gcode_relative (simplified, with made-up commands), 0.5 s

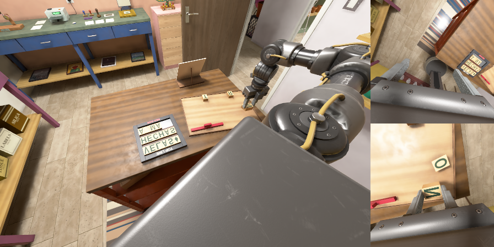R 250 -679 952, 0 -1 -100, -48 -88 1, 42. L 583 237 1314, 1 0 -100, 0 -100 0, 110. Base. Head -43 53. Camera 87 -51 1493, 45 -41 -79, -68 -73 -1

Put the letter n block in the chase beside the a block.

T1 G91 G1 X65.3 Y99.2 Z-0.3 A-0.2 B0.0 C24.7 S33.6
